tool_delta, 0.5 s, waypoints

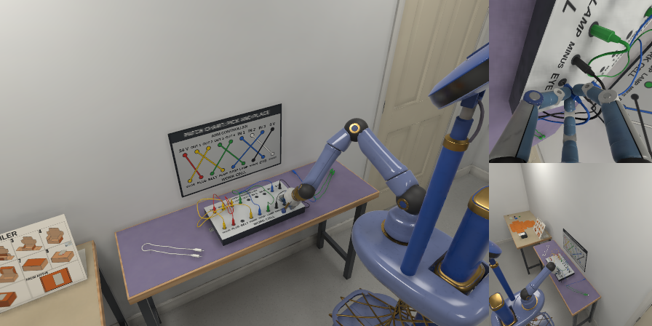R 145 1076 1208, -29 74 61, -32 -67 67, 7, tips 0 -8 144, 12 6 146, -12 5 146. Base. Camera 1157, -3 57 82, 100 6 0

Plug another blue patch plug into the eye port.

R500495505500500500493t500502499i489495494m511496494 B500500500
